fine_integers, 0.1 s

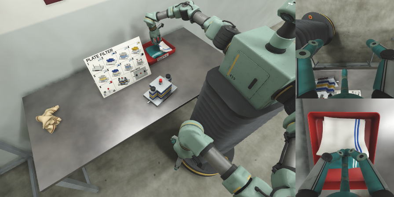R 163 -781 95, -29 -6 -95, 26 96 -14, 0, tips 0 -5 147, 5 3 147, -11 7 147. L 454 142 180, 0 0 -100, 78 63 0, 119, tips 0 68 147, 58 -34 147, -58 -34 147. Base. Camera 640 274 913, -18 -54 -82, -93 38 -5
16269,-78073,9511,-4063,-28224,1442,0,0,-471,14725,499,298,14748,-1051,693,14686,45450,14215,17979,-13471,-28323,-17,11908,0,6769,14682,5826,-3352,14677,-5847,-3415,14702,0,0,0

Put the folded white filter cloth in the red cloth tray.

18494,-77589,8240,-3991,-27632,1672,4996,0,2874,12089,-3309,-1911,10738,2809,-1564,11021,45436,14224,17981,-13474,-28327,1,11953,0,6749,14671,5855,-3379,14670,-5853,-3409,14685,-2,-4,0
